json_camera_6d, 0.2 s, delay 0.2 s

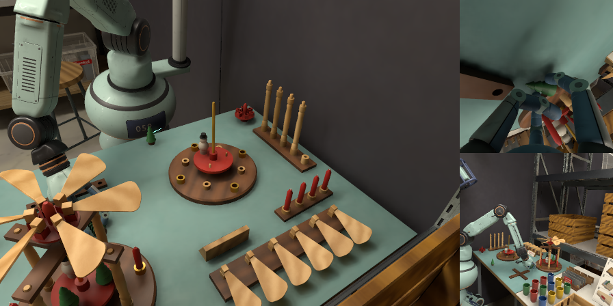R -328 173 765, 41 88 23, 65 -11 -75, 36, tips 0 28 102, 21 12 147, -22 12 147. Base. Camera 1432, 4 -78 -62
{"arm": {"position": [-0.328, 0.173, 0.765], "rotation": [0.638, -0.455, 0.621, 0.654, -0.105, -0.749], "gripper": 0.036, "thumb": [0.000, 0.028, 0.102], "index": [0.021, 0.012, 0.147], "middle": [-0.022, 0.012, 0.147]}, "base": [0.000, 0.000, 0.000]}

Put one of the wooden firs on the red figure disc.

{"arm": {"position": [-0.329, 0.173, 0.765], "rotation": [0.639, -0.455, 0.620, 0.654, -0.105, -0.750], "gripper": 0.015, "thumb": [0.000, 0.028, 0.102], "index": [0.015, 0.008, 0.147], "middle": [-0.015, 0.008, 0.147]}, "base": [0.000, 0.000, 0.000]}
